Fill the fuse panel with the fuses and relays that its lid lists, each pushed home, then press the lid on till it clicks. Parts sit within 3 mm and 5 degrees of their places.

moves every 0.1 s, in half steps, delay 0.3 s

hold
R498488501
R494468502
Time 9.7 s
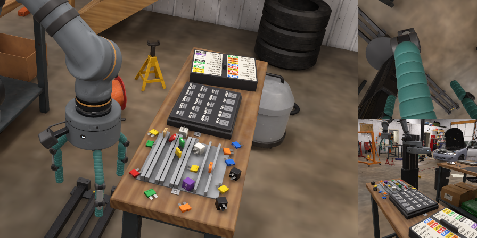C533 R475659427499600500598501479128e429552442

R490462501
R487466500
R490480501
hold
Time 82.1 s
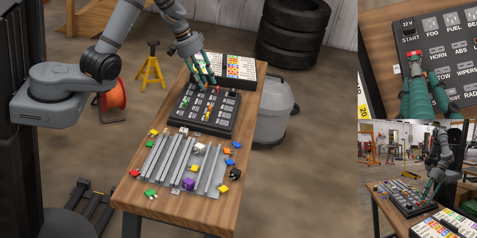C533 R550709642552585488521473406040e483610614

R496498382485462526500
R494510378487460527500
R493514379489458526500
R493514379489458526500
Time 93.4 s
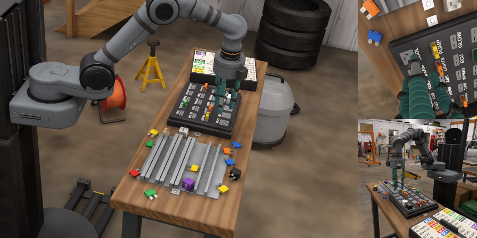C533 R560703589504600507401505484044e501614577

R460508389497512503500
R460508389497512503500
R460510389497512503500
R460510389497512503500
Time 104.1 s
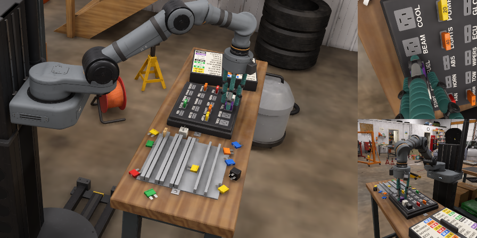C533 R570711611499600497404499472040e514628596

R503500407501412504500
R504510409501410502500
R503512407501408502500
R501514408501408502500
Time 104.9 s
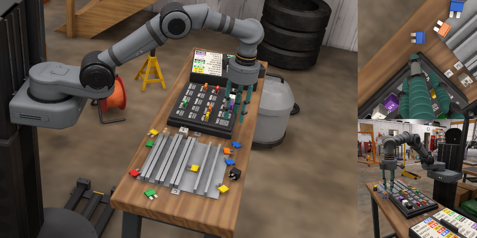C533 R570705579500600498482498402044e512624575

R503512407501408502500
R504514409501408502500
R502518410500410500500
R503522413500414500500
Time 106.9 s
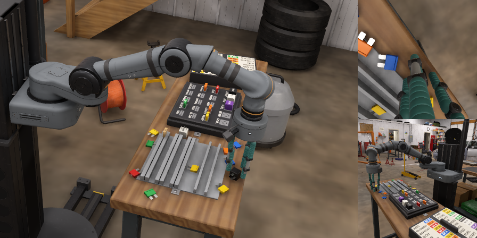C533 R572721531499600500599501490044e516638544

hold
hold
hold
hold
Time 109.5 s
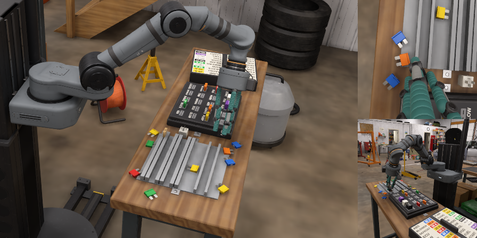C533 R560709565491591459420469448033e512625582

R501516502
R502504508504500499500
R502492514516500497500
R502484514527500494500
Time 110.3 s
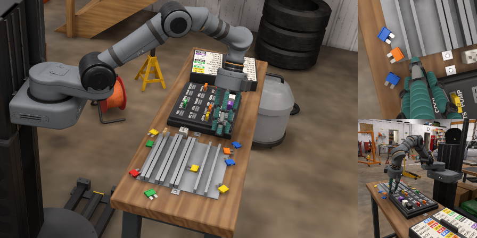C533 R559713571491592463405480476034e512626584

R505480524522498496500
R505468524510500499490
R514470554
R524482580
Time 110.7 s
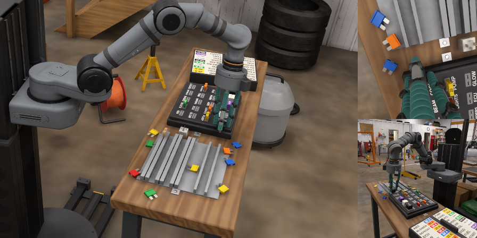C533 R560711575496599485404493473034e507620575

R527494588
R523502575
R515506550
R510508526
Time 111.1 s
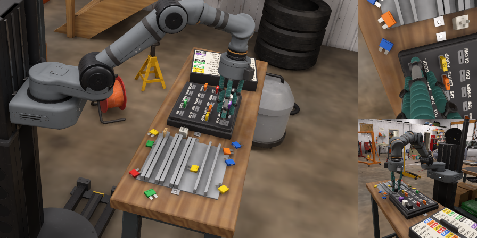C533 R564705589497599490404494472033e508622580

R505506511
R501502504
hold
hold
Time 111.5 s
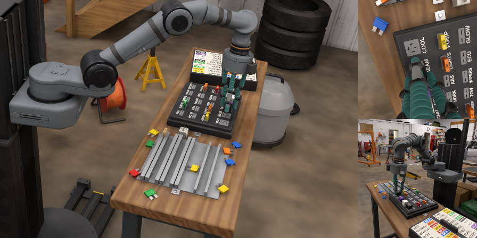C533 R567706598497599489404494472033e513627589

R500500500502500499500
R500502500504500499500
R499502498508500498500
R499504498510500497500
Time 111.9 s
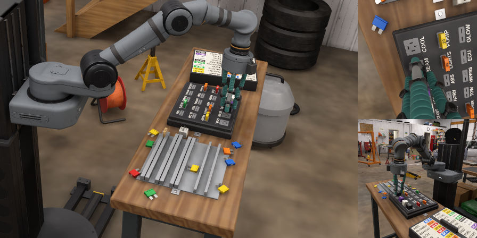C533 R567706599497599490404494472033e513627589

R499504498508500498500
R500506500
R500508500
R500510500
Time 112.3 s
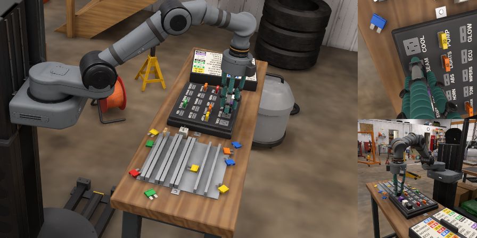C533 R567707598499600495404497472033e511625586

R500510500
R500510500
R500510500
R499512498500498500500
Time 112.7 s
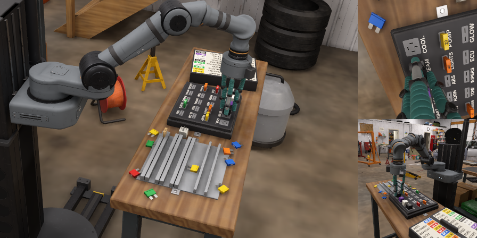C533 R566709598499600496404498472033e511625585

R499516498
R499518496
R499522496
R499524496
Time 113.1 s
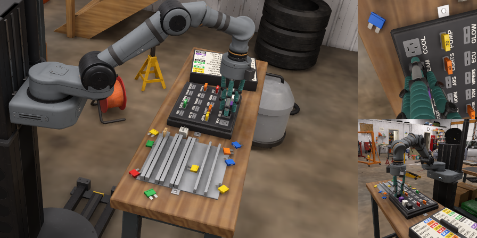C533 R566710598500600496404499471033e511625585

R499528496
R498530494
R498532494
hold
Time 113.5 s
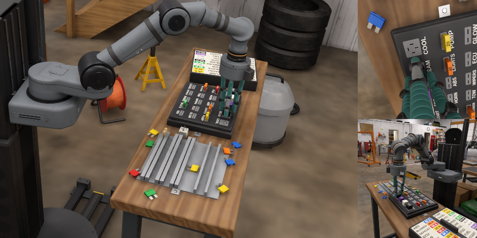C533 R566710598501600497404500471033e511625585

hold
hold
hold
R499512498498500501500
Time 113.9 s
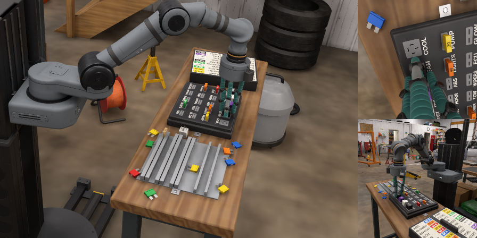C533 R566711598501600497404500471033e511625584

R500502500500500500510
R500500500500500500507
R500498500
hold
R500496500
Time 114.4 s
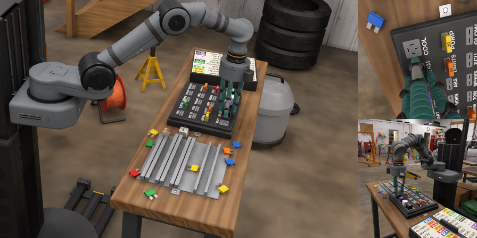C533 R566711598501600497404500471033e510625584

R500482500
R498466499502506499504
R488460493510530497500
R476464484516558497500
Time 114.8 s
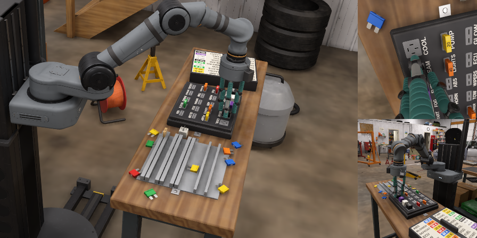C533 R566711598501600497404500471040e510624584

R466480479521576500500e459466448
R465494479523582501500
R467502481525582505500
R467506481526582509500
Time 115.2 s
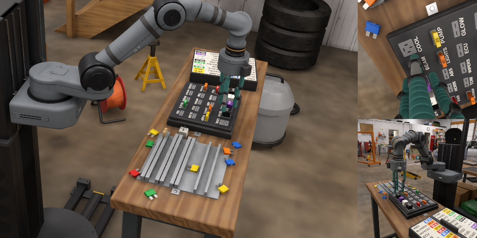C533 R564703597503600503400503494044e505619580

R465508481527580513500
R465508481526580515500
R466508479527580519500
R466508479527578521500
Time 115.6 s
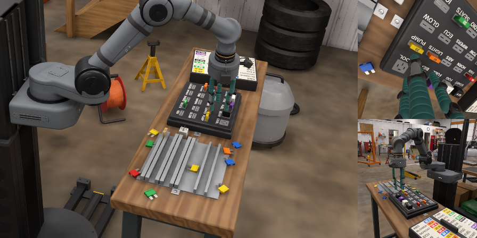C533 R556703592506598518415496553044e496612569

R465506479528576525500
R465506479529576527500
R465508481530574531500e479496458
R465508481531574532500
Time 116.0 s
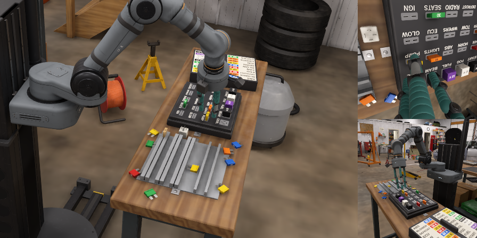C533 R549705588509594533462473588044e489608561

R466508479532570536500
R466506479531568539500
R467508481531566541500
R465510481532564543500
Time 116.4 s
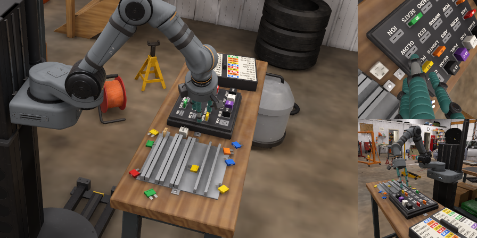C533 R541706584513587547523451584044e484606552

R466514479532560545500
R469516482529554541500
R479518487519536530500
R488518493512520519500
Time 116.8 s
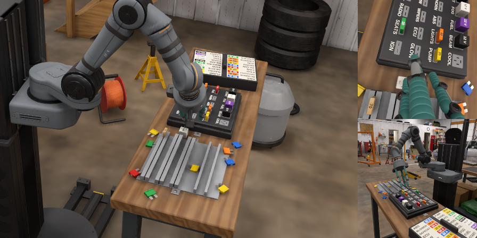C533 R534708580515578560573450547044e483607545

R493512498
R498504501501502502500
R500500500
hold
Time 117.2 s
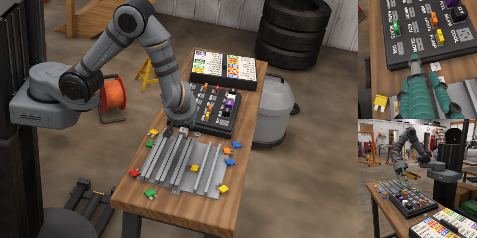C533 R529711577517572567592464516044e485610538

R500502500
R500510500
R501518502
R502526501
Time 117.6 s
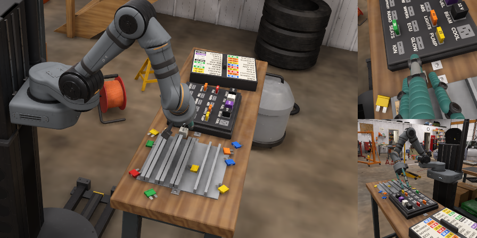C533 R529712577517571568593466513044e485610538

R502526501502502499500
R500522500
R499514498
hold
